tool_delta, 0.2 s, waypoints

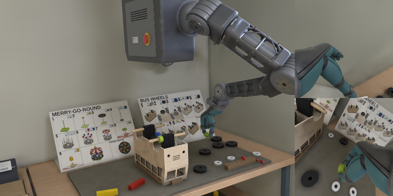R 247 434 1296, -3 99 -13, -42 11 90, 12, tips 15 29 124, 15 66 125, 7 45 63, -10 43 55. L 406 37 1625, 0 100 0, -89 0 -45, 96, tips 15 12 123, 21 -106 124, 4 -106 125, -13 -107 122. Base. Camera 589, -1 19 98, 100 6 0

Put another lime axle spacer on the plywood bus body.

R526492492502520500488t500509498i501491498m500500500r500500500 L500500500 B500500500
